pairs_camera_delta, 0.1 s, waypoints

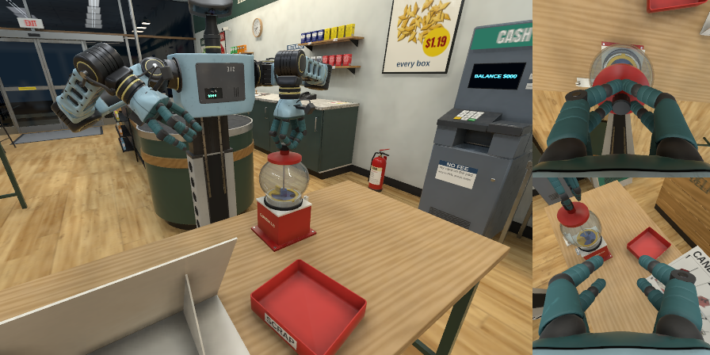R -178 -97 587, 74 61 29, 5 39 -92, 46, tips 19 -31 131, 19 31 131, -19 31 131, -19 -31 131. L 67 -97 759, 1 92 38, -80 24 -55, 0, tips 19 6 127, 19 -4 126, -19 -19 131, -19 20 131. Base. Camera 519, -1 -92 -38

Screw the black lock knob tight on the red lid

R: position x=+0 y=+0 z=+0 rotation rx=-0.1 ry=+0.0 rz=+0.3 grip=+1 thumb thumb_x=+0 thumb_y=+0 thumb_z=+0 index index_x=+0 index_y=+0 index_z=+0 middle middle_x=+0 middle_y=+0 middle_z=+0 ring ring_x=+0 ring_y=+0 ring_z=+0 | L: position x=-1 y=+1 z=+0 rotation rx=+0.0 ry=+6.5 rz=+2.7 thumb thumb_x=+0 thumb_y=-14 thumb_z=-8 index index_x=+0 index_y=+20 index_z=-14 middle middle_x=+0 middle_y=+35 middle_z=-20 ring ring_x=+0 ring_y=-36 ring_z=-21 | base forward=+0 left=+0 turn_left=+0.0
